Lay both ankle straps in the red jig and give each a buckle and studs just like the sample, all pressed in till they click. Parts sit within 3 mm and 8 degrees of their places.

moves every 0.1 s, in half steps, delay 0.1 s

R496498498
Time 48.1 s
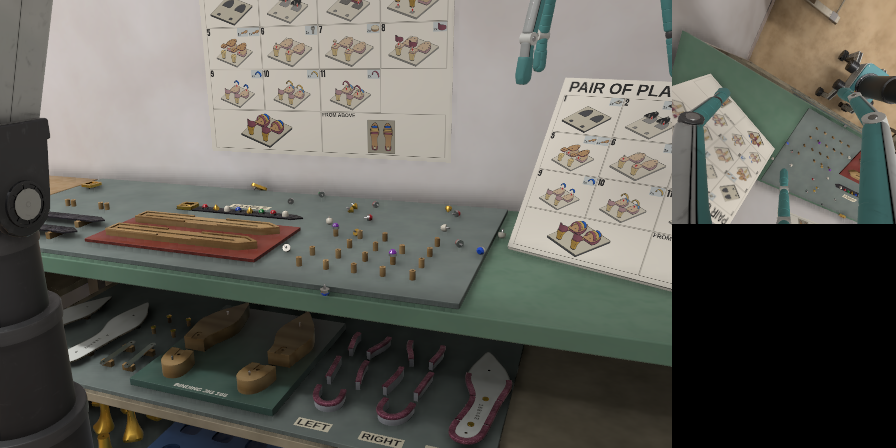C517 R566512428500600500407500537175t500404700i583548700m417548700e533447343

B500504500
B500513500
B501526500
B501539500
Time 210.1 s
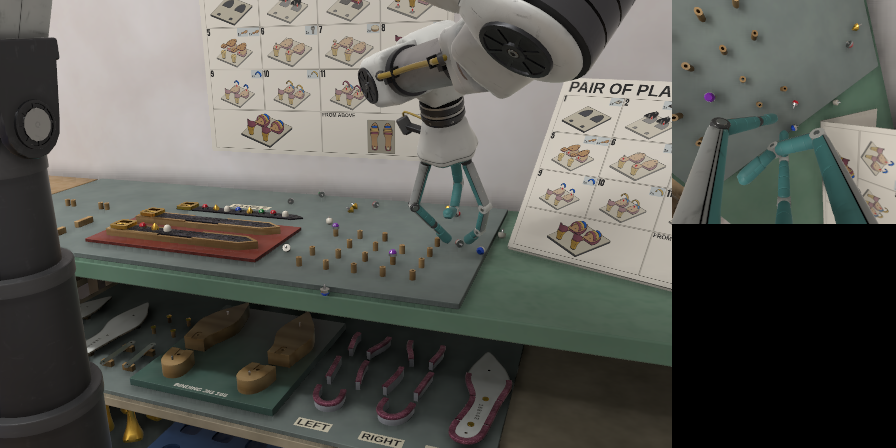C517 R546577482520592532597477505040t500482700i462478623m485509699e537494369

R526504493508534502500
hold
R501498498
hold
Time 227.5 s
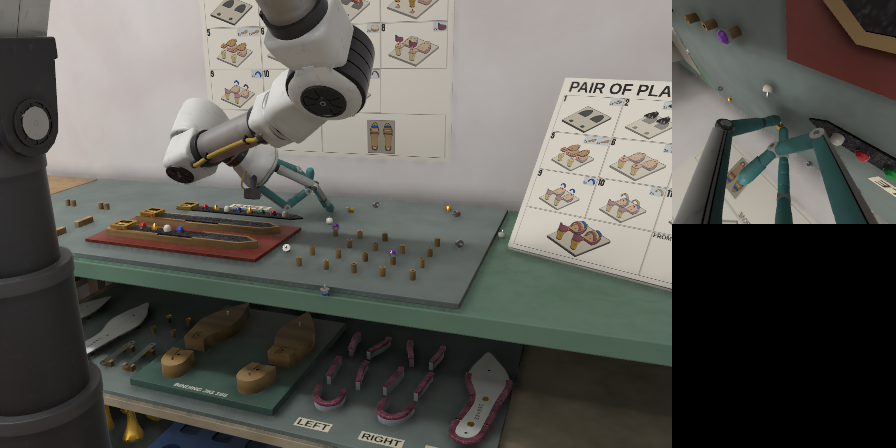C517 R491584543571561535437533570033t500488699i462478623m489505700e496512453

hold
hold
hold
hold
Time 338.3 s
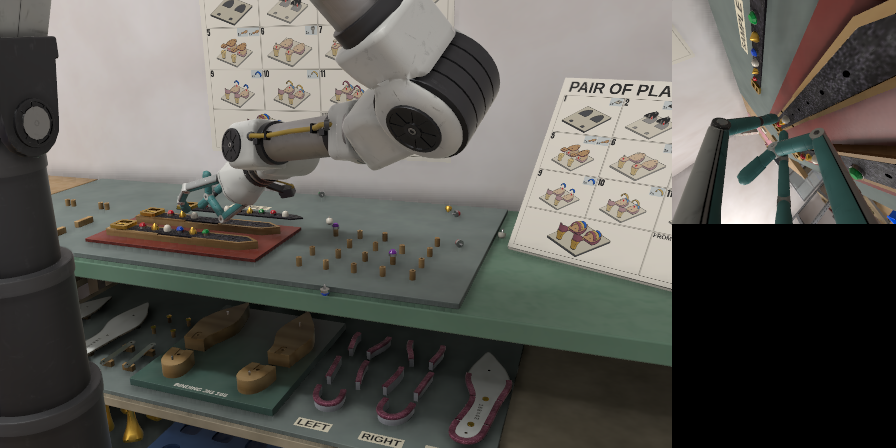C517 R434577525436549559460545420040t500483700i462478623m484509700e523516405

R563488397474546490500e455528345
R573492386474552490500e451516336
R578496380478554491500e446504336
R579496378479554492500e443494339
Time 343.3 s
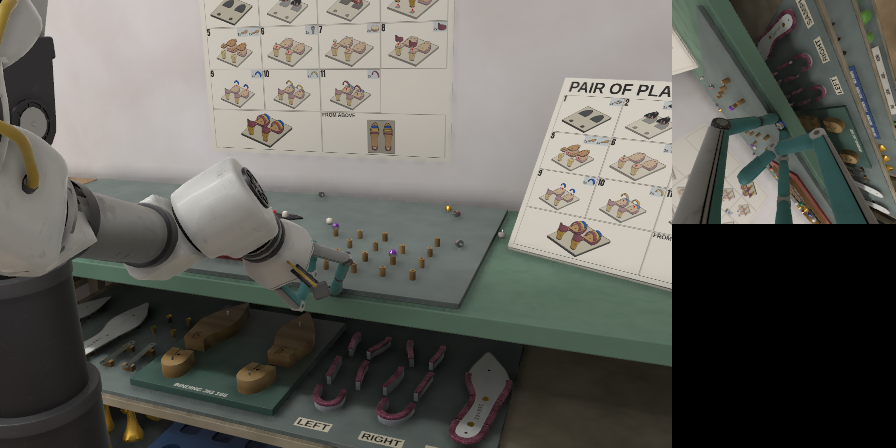C517 R492588452529565571408538503040t500483700i462478623m484509700e446506322

hold
R499500502
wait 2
Rt500502500m503499500
hold
Rt500502501m503498500
Rt500503501m503498500
Rt500503500m503498500
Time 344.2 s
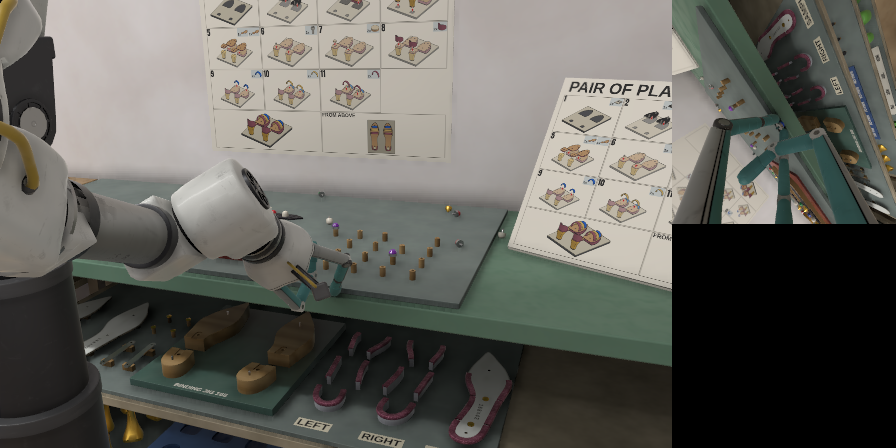C517 R492588452529565571408538503036t500485700i462478623m487507700e446506322

Rt500504499m504498499
Rt500505499m505498499
Rt500506498m506498498
hold
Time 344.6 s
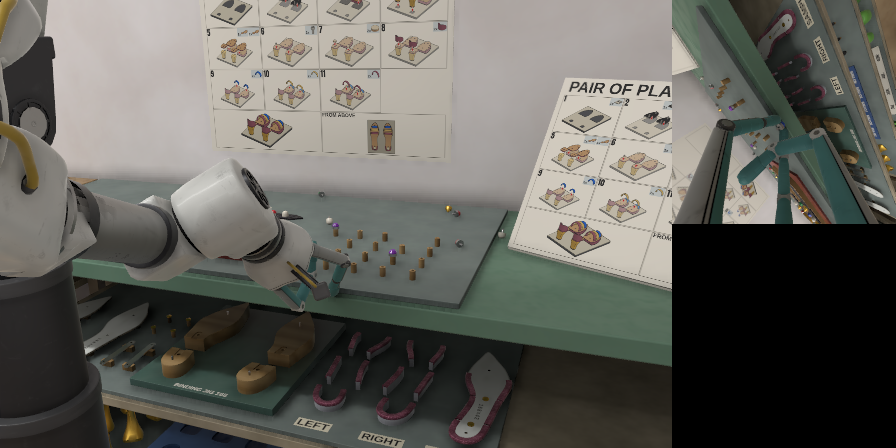C517 R492588452529564571408538503034t500488700i462478623m488507700e446506322

hold
Re513498495
Rm505497498e536496491
Re558494486
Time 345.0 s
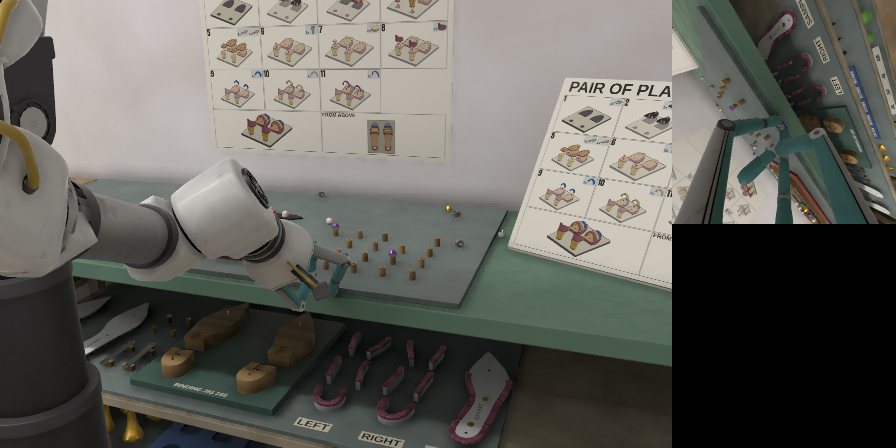C517 R492588452529564571408538503033t500489699i462478623m488507700e446506322

Re576492486
Re585490486
Re594488490
Re602488492
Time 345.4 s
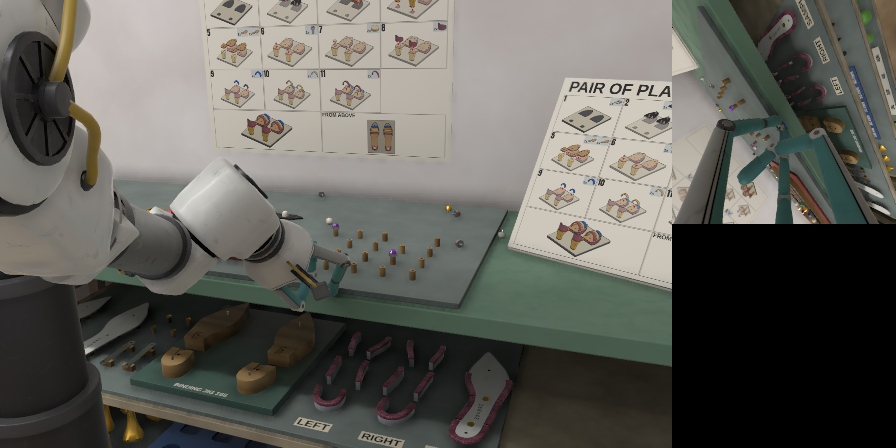C517 R492588452529564571408538503033t500489699i462478623m488508700e456505320

Re610486498
R499500502500498500500e618484504
Re625482512
R499500502e632480522
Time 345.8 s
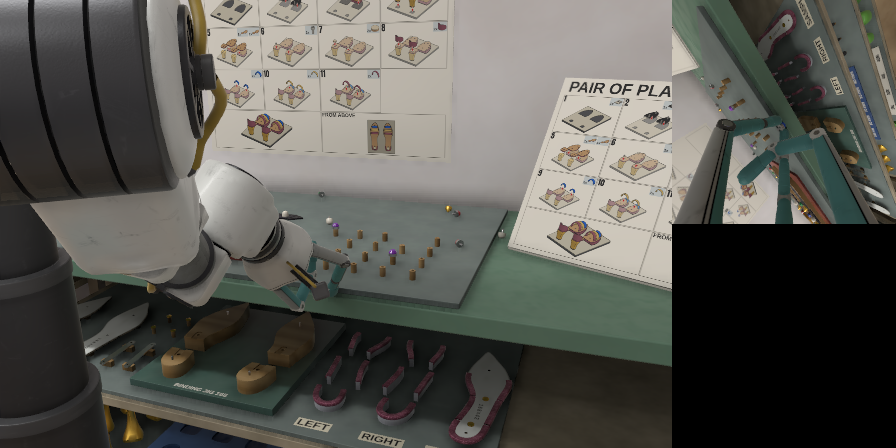C517 R492588452529564571408538503033t500489699i462478623m488508700e472503320

Re634480532
Re634478540
R498500504500500500500e629480549
Re624478556
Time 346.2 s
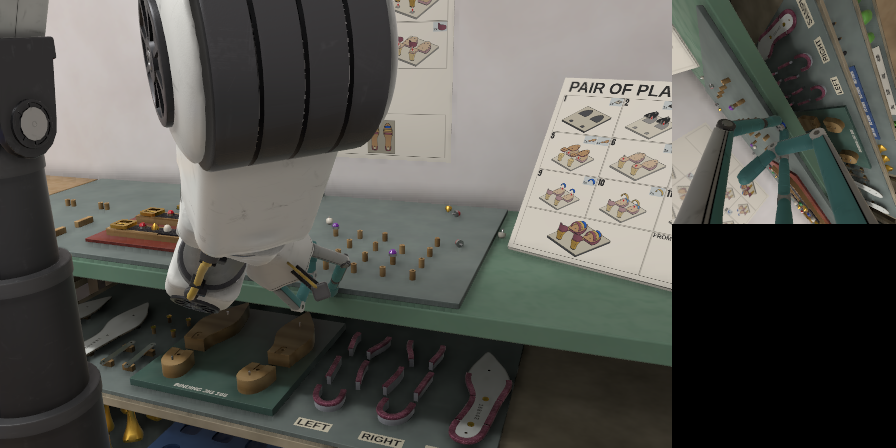C517 R492588452529564571408538503033t500489699i462478623m488508700e492501324

Re617480561
R499500502e608478566
Re598480568
Re590480570
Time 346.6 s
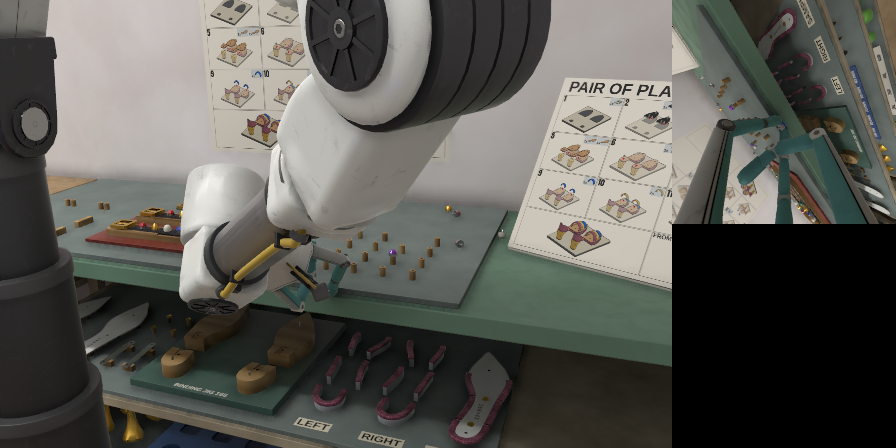C517 R492588452529564571408538503033t500489699i462478623m488507700e510498333

Re580480568
R499494502
R499486502e541480531
R497474505
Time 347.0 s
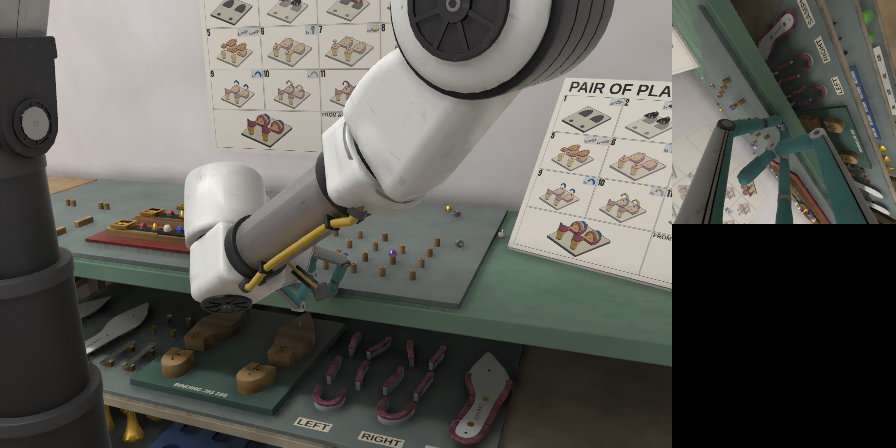C517 R493588452529564571408538503033t500489699i462478623m488508700e522496344

R497462510496498498500t500499501
R494452530481490484500e525500535
R491446551459480465500m503497499e520530563
R487450572437468452500t500502499e503570590
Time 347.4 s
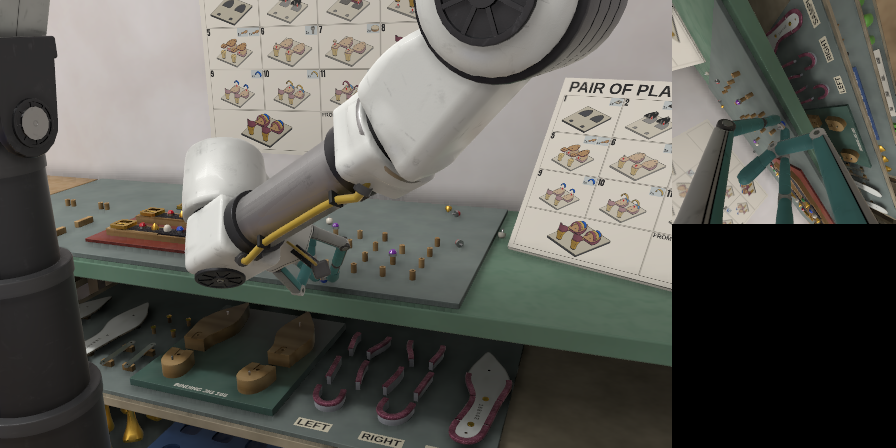C517 R492582454530566569409542499033t500487701i462478623m490508699e526494347

R484460583422460445500t500503499e479602617
R480470588413454446500t500504499e462622646
R477478593407448448500
R477484598405444454500
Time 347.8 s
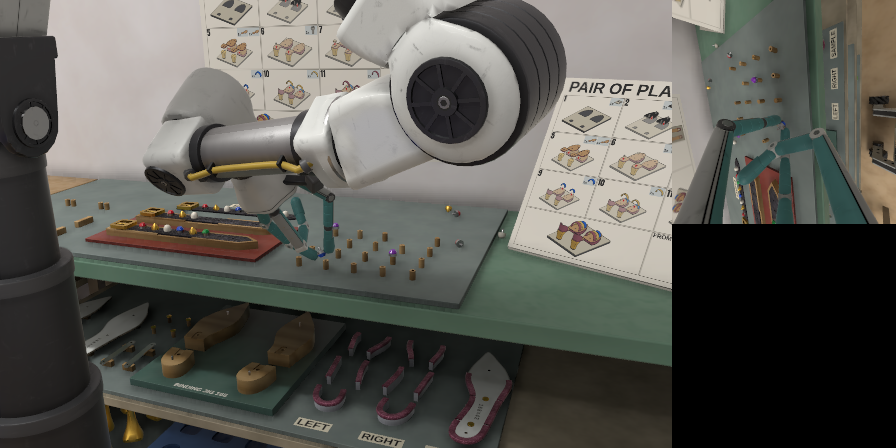C517 R491577466540579546429559461033t500488700i462478623m490508700e524508363

R477488602402442459500
R472488593416448471500e481522722
R478490567438462481500e536456706
R495492538460478487500e564420662
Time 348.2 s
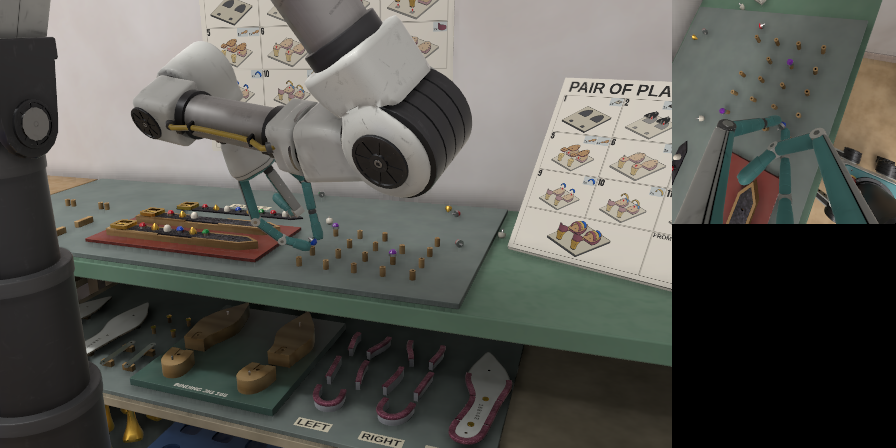C517 R488576479548586518459541418033t500488700i462478623m490509700e515523398

R506496519471486491500e557422617
R506498514476490495500e535440584
R498498517478490496500e521452572
R495498520479490497500e513456569
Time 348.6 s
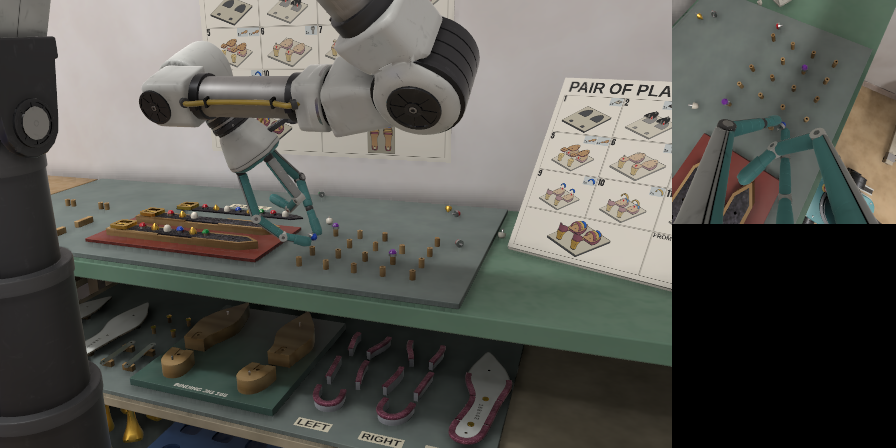C517 R488576483552585508469528409033t500488700i462478623m490509700e522512421

R495498520479490497500e507460563
R495498520479490497500e502464559
R494500522479488497500e499468557
R491504538461480494500e485450595
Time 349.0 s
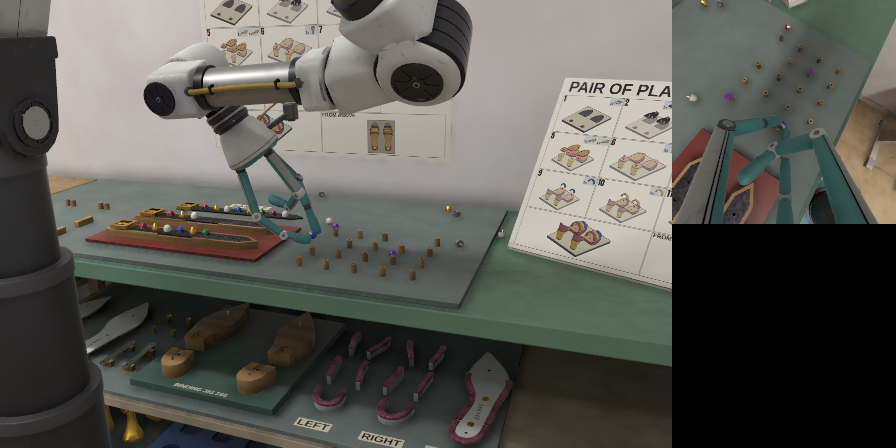C517 R488576486554584502475518405033t500488700i462478623m490509700e523506432

R486510565436468494500e458420646
R485516582423462494500e432404672
R487522587422462496500e412408662
R490526566443474499500e421434617
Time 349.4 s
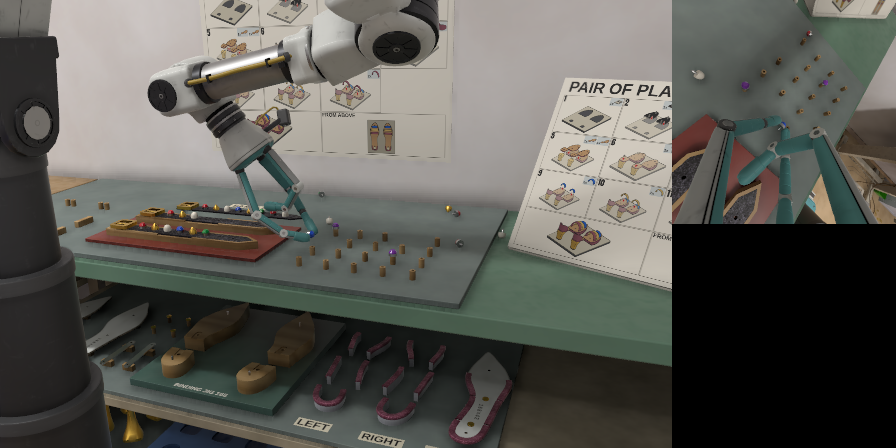C517 R487578494559579484492486401033t500488700i462478623m490509700e517496452

R493526541e445460571
R497520521488494503500e474480532
Re492490512
R499504502
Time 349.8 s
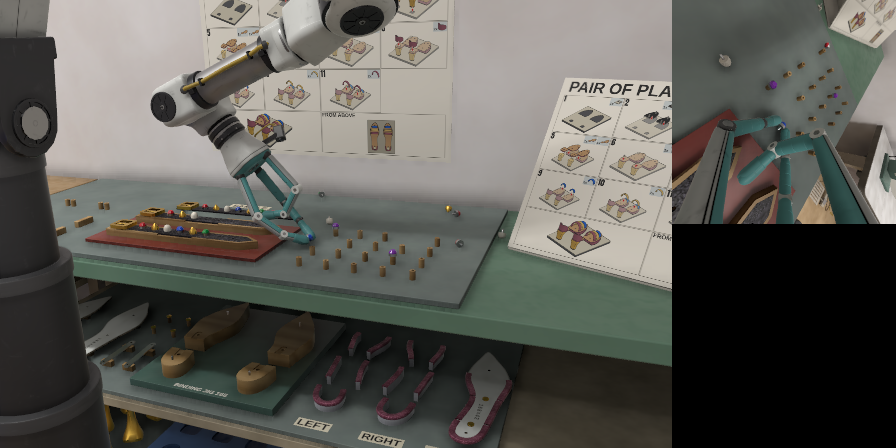C517 R486582501561575474500467406033t500488700i462478623m490509700e506488467

hold
hold
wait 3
R497496496
R495496496
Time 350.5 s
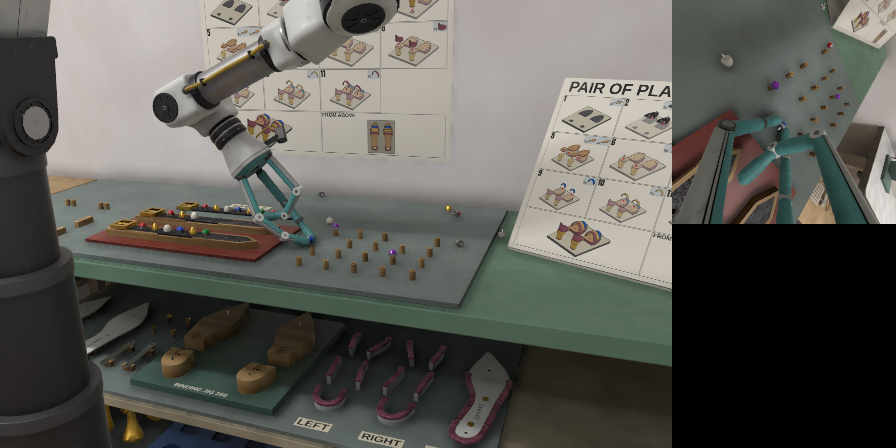C517 R486582501560575475501467406033t500488700i462478623m490509700e506487468

hold
hold
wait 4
R498500499
R496504498501500503500e505488504
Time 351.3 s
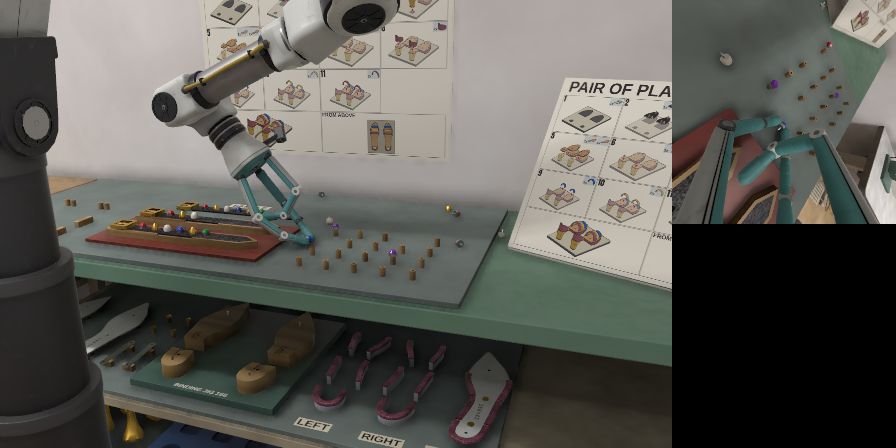C517 R486582501560575475501467406033t500488700i462478623m490509700e506487467

Re503482508
R498504499
Rt500500499e501484507
hold
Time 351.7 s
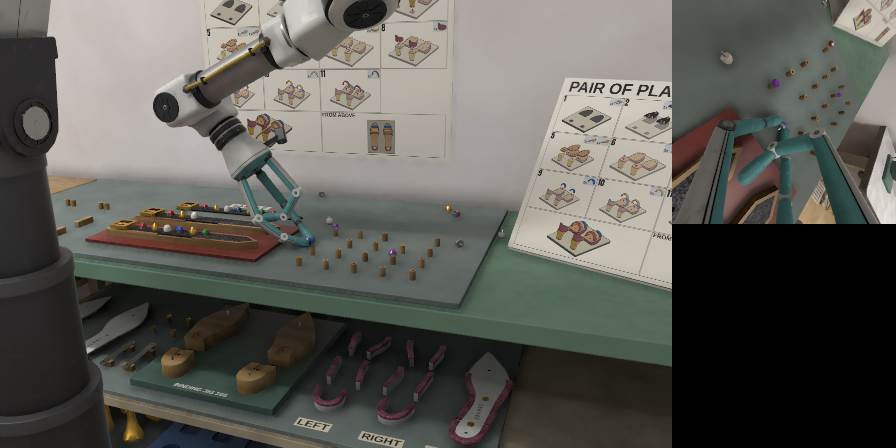C517 R485583501560576475501468405033t500489700i462478623m490509700e506485468

Rm503497499
hold
hold
hold
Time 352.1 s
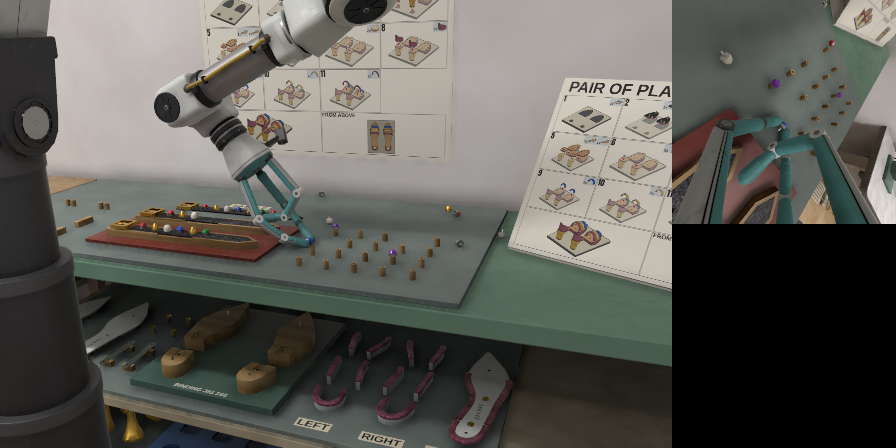C517 R486583501560576475502468405033t500489699i462478623m490509700e506484469

Rt500498499m497502500
hold
hold
R496498498t500495501m497500500
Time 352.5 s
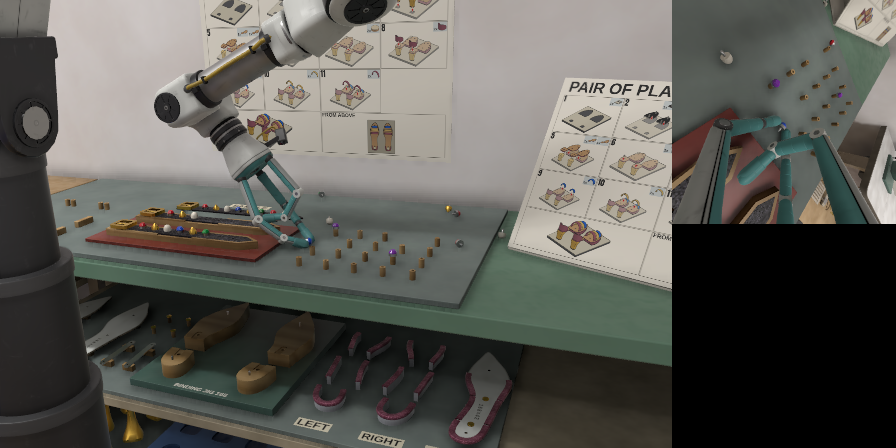C517 R486583501559576475502468405034t500488698i462478623m489510699e506484469

Rt500494502m496500501
Rm495499501
Rm496499501
Rt500494501m497499501
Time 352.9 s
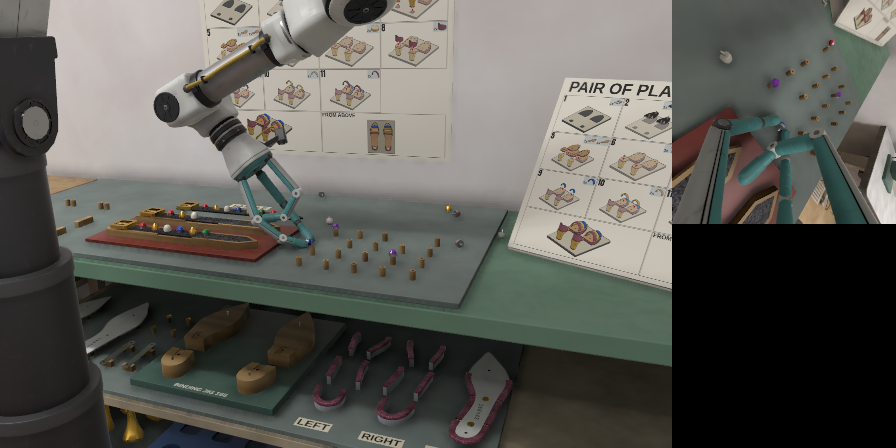C517 R485583501560576475501467405036t500486698i462478623m487510700e506484469

Rt500494502m498499501
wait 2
R497488501
R497476501504504502500e513474506
R500470500516518503500t500499500m501501500e528458502
R505470498530536506500m501501500e550460484
R508476493548560512500t500502499m500500499e575474456
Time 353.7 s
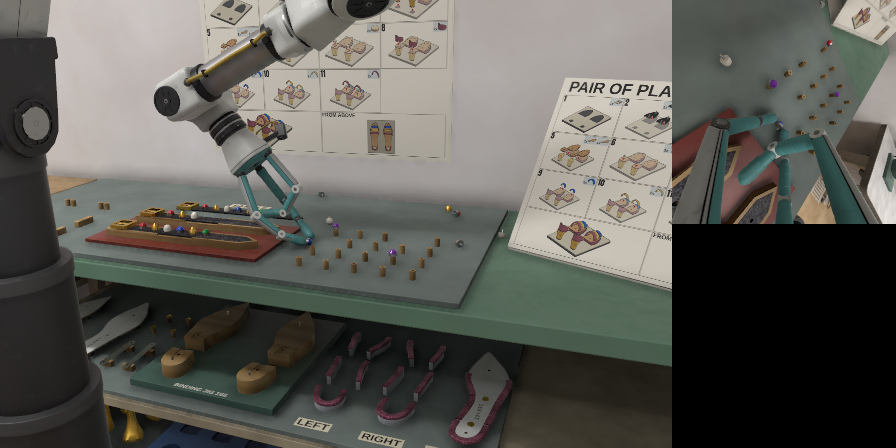C517 R485581501558577475500470405040t500481700i462478623m486509700e507481470

R512480493561582516500t500499500m498499499
R513484491566598521500
R515486492564606524500
R515488492558612528500
